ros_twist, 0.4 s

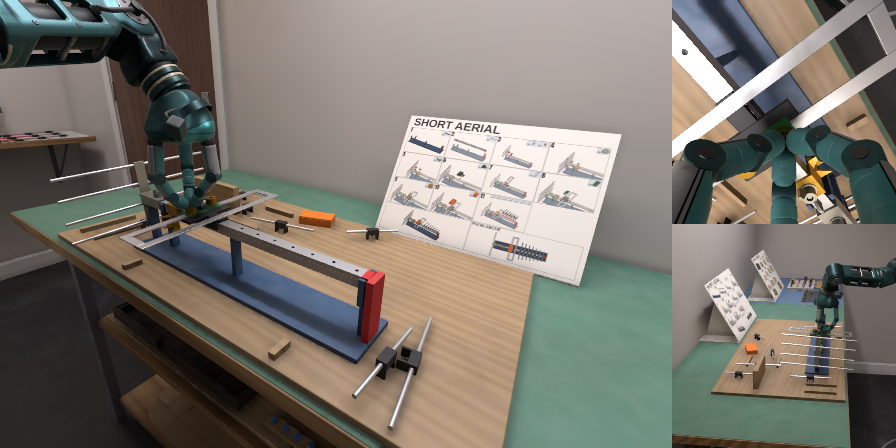R 531 105 143, 0 1 -100, -43 91 1, 4, tips 0 -9 151, 10 6 152, -9 5 152. Base. Camera 244 -361 315, 78 50 -38, 56 -83 5

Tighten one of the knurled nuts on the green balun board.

twist: {linear: {x: 0.000, y: -0.001, z: 0.019}, angular: {x: 0.00, y: -0.01, z: -1.37}}
gripper: {position: 0.006}
thumb: {thumb_x: 0.000, thumb_y: -0.005, thumb_z: 0.002}
index: {index_x: 0.000, index_y: 0.000, index_z: 0.000}
middle: {middle_x: 0.000, middle_y: 0.000, middle_z: 0.000}
cmd_vel: {linear: {x: 0.000, y: 0.000}, angular: {z: 0.000}}
